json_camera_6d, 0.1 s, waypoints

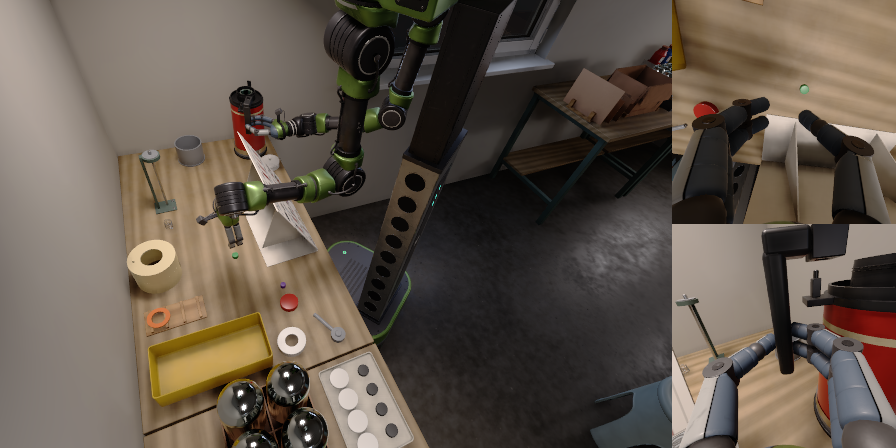R -338 -391 1405, -99 -15 -1, 11 -73 67, 11, tips 0 -15 144, 12 14 146, -12 14 146. L -319 39 1093, -11 66 74, -50 -68 54, 32, tips 0 25 145, 12 -24 146, -12 -24 146. Base. Camera 1041, 11 -66 -74
{"right": {"position": [-0.338, -0.391, 1.405], "rotation": [0.110, -0.662, -0.741, 0.109, -0.733, 0.671], "gripper": 0.011, "thumb": [0.000, -0.015, 0.144], "index": [0.012, 0.014, 0.146], "middle": [-0.012, 0.014, 0.146]}, "left": {"position": [-0.319, 0.039, 1.093], "rotation": [-0.858, 0.315, -0.406, -0.503, -0.678, 0.537], "gripper": 0.032, "thumb": [0.000, 0.025, 0.145], "index": [0.012, -0.024, 0.146], "middle": [-0.012, -0.024, 0.146]}, "base": [0.000, 0.000, 0.000]}

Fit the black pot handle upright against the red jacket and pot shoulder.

{"right": {"position": [-0.342, -0.392, 1.405], "rotation": [0.111, -0.659, -0.744, 0.109, -0.736, 0.668], "gripper": 0.000, "thumb": [0.000, 0.009, 0.132], "index": [0.012, -0.011, 0.133], "middle": [-0.012, -0.011, 0.133]}, "left": {"position": [-0.318, 0.039, 1.093], "rotation": [-0.858, 0.315, -0.406, -0.503, -0.677, 0.537], "gripper": 0.032, "thumb": [0.000, 0.025, 0.145], "index": [0.012, -0.024, 0.146], "middle": [-0.012, -0.024, 0.146]}, "base": [-0.001, 0.000, 0.000]}
